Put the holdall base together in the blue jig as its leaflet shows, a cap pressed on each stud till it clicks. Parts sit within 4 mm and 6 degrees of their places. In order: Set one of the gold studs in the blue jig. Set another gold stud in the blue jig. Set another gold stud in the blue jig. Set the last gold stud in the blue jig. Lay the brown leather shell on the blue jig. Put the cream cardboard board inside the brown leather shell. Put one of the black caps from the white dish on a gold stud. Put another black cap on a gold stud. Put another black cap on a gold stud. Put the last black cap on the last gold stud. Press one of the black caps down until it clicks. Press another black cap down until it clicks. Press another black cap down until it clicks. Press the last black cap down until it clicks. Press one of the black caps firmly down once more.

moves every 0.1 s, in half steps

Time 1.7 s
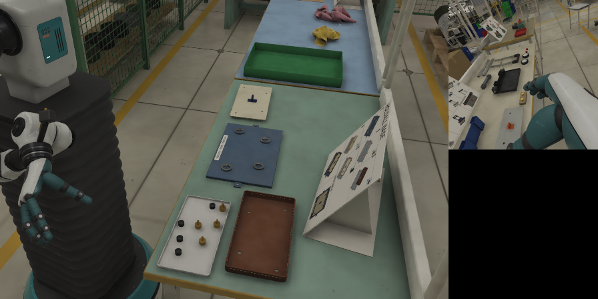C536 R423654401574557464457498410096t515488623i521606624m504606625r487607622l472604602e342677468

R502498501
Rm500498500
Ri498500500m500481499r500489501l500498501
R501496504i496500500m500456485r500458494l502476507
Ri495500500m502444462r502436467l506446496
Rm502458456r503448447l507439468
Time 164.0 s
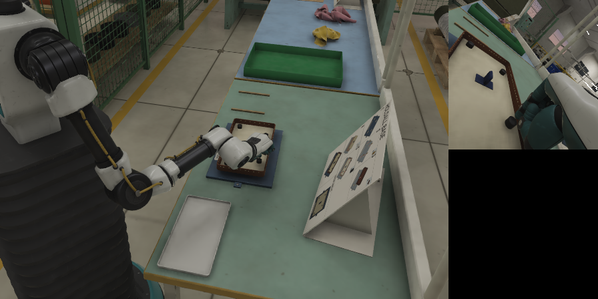C536 R534707527530588537542453577000t521544580i517548625m506543575r490540566l478538560e443675448

R495518495500500502500
R496514497
R498516496i500498500
R495522495
R495526495
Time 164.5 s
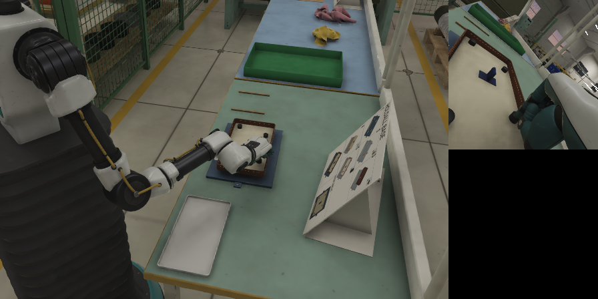C536 R534709526531587538542452577000t521544580i517550625m506543575r490540566l478538560e443675448

R495530495
R497530494i501497499
hold
Ri501496499
hold
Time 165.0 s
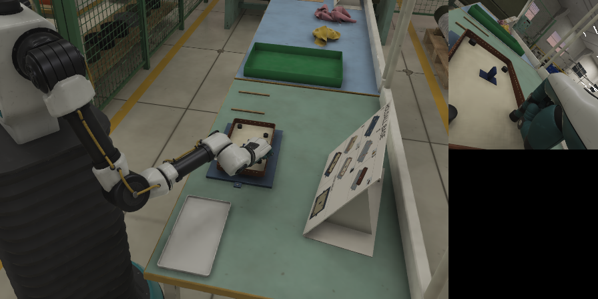C536 R534709525531587539542451576000t521544580i517552626m506543575r490540566l478538560e443675447

Ri501494498
Ri501492497
R498532498
R498534498i501492498
R498536498i501491497
hold
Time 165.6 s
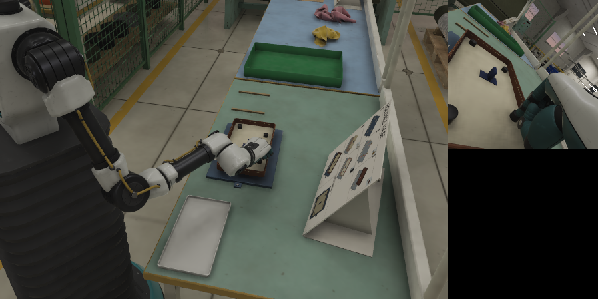C536 R533709525531586540542450576000t521544580i516553626m506543575r490540566l478538560e443675447

Ri502490497
Ri502489497
Ri502489496
R498522498i502486495
R498506498i502487495
R498494498i503484494
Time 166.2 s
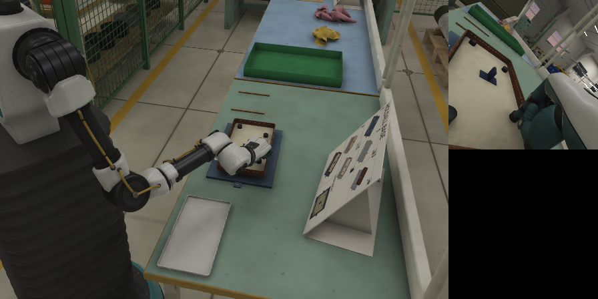C536 R534709526530587539542451577000t521544580i517551625m506543575r490540566l478538560e443675447

R496488499
R484468500i502487495
R470438504
R455418510i500501500
R442420516i500502501
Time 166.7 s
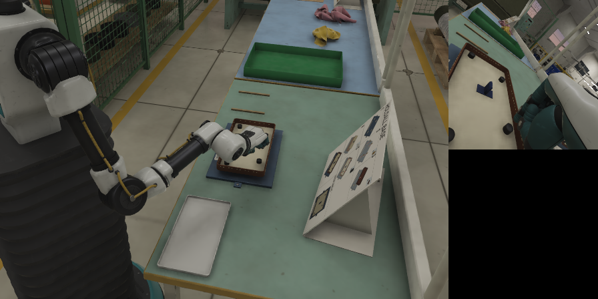C536 R528698526530588537543453577000t521544580i518541622m506543575r490540566l478538560e440675444

R440436516i499503501
R447450515i499504502
R465468509500500500500i499503501
Ri500502501
R494494503i500502501
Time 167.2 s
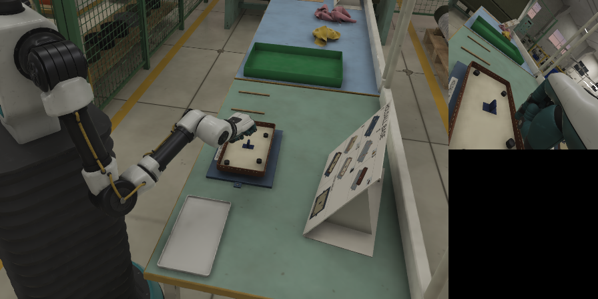C536 R519689528530588537543453577000t521544580i518547624m506543575r490540566l478538560e434677445

hold
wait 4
R499498504
hold
hold
hold
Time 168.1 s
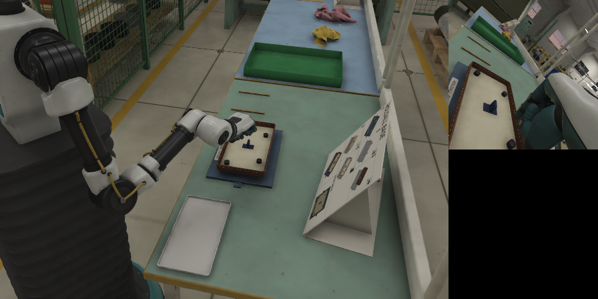C536 R519689529530588537543453577000t521544580i518548625m506543575r490540566l478538560e434677446

R483516494500496500500
R466536486500492500500
R451558480500490498500
R447564481500490498500
R456564484500490500500
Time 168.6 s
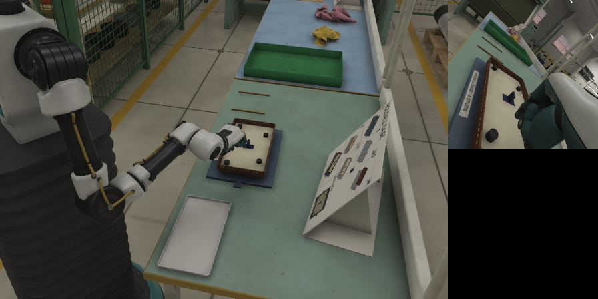C536 R511699526528588539538453579000t521544580i518548625m506543575r490540566l478538560e427678440

R468554490
R485532496
hold
hold
hold
R498506500500498500500
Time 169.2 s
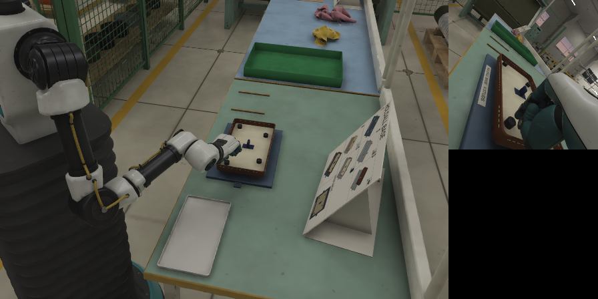C536 R507706524527588540536453580000t521544580i518548625m506543575r490540566l478538560e424678438

R498516498
R498520496
R498518496
R498518496498500500500
R497524494
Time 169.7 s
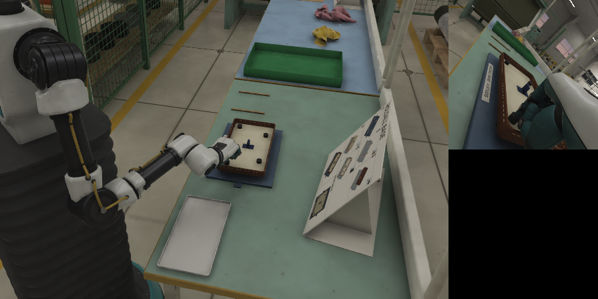C536 R507709524527587541535452580000t521544580i517549625m506543575r490540566l478538560e424678437

R497530494i500498499
R497536494
R499536496i500496499
Ri501492497
hold
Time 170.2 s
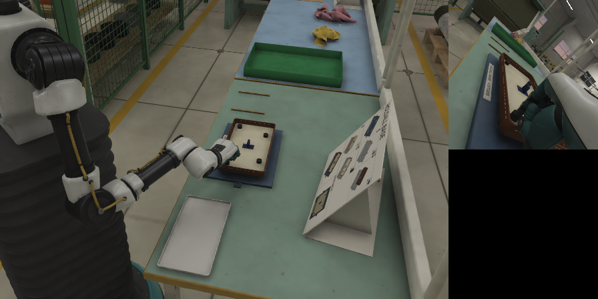C536 R506709523528586542534450580000t521544580i516554626m506543575r490540566l478538560e423677436

Ri501491497
Ri502488496
R500524498i501490497
R500508498i502489496
R500492498i501491497
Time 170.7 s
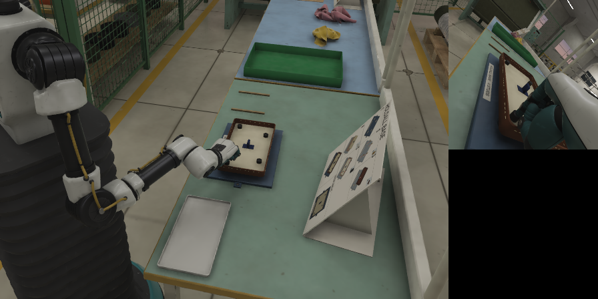C536 R507709523527587541535451580000t521544580i516552626m506543575r490540566l478538560e424677436

R500482498i502490497
R498456498i501491497
R498420500i500497499
R498402502i500501500
R498408502i500502501
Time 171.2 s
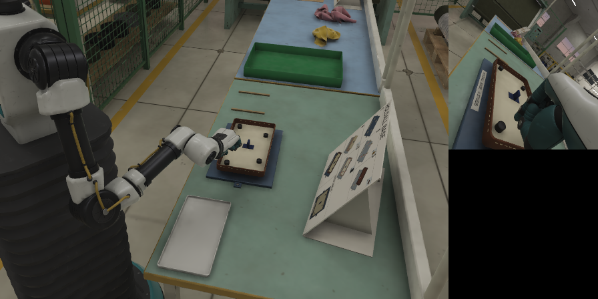C536 R507700522526588540535453581000t521544580i518544623m506543575r490540566l478538560e426676433

R498436502
hold
Ri499502501
R498498502
hold
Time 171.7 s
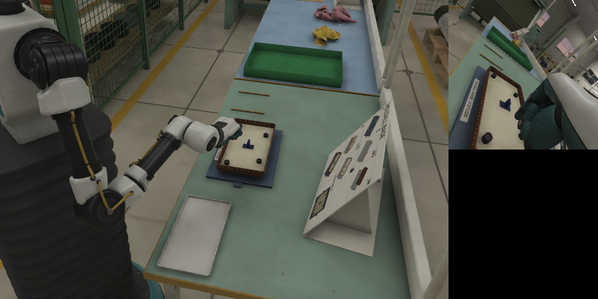C536 R507689522526588539535453581000t521544580i517547624m506543575r490540566l478538560e429675432

Ri500501500
Rt499500508i499509503m500500504r500500501
Rt498491529i499528505m499503520r500498513l500499505
Rt495467543i500545503m498525542r499510539l500501526
Rt495449534i503543499m498549544r497547554l497525546
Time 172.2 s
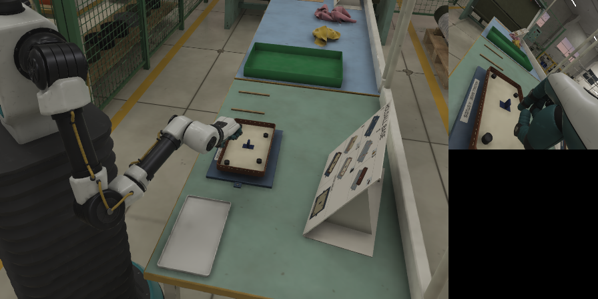C536 R507689522526588539535453581000t520542599i516565628m506544588r490538574l478537563e429675432

Rt497454516i505527497m499558529r498565541l492559538
Rt499472500i504518496m500540509r499549517l493560517
Rt500489497m500520500r500523500l497541497
Rr500511498l501516494
Rl501507496
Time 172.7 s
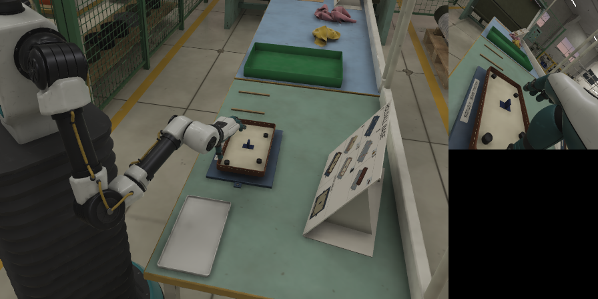C536 R507689522526588539535453581096t516489623i521605625m504606625r488602623l471601604e429675432

Rl501503498
hold
hold
hold
hold
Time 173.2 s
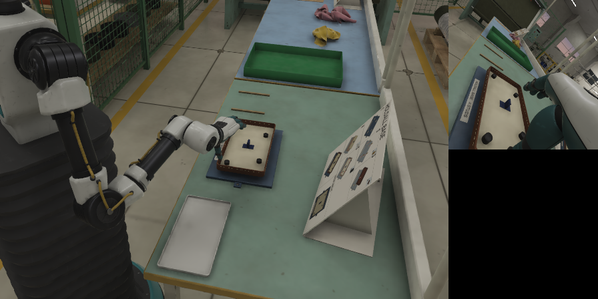C536 R507689522526588539535453581096t516488622i521605624m504606625r488607622l472604602e429675432

hold
hold
hold
hold
hold
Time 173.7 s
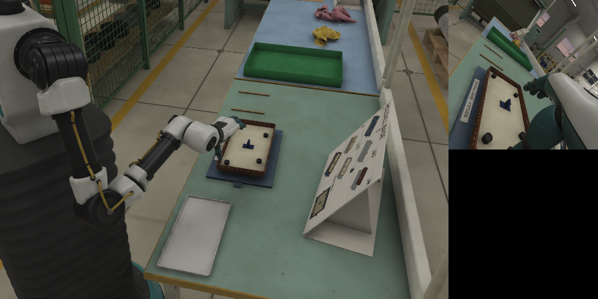C536 R507689522526588539535453581096t516488622i521605624m504606625r488607622l472604602e429675432

done
